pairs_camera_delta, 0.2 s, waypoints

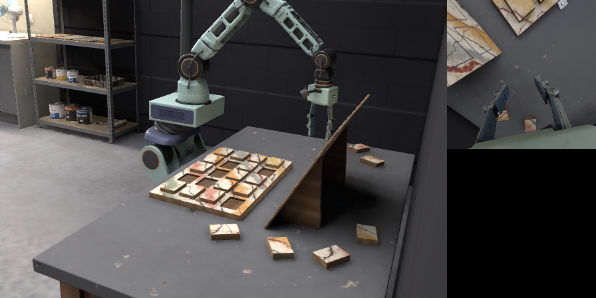R 366 -62 1673, 2 92 38, -66 -27 70, 67. Base. Camera 599, 4 -94 -33

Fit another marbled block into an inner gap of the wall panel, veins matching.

position x=+54 y=-12 z=+41 rotation rx=+0.5 ry=+2.9 rz=+0.0 | base forward=+0 left=+0 turn_left=+0.0
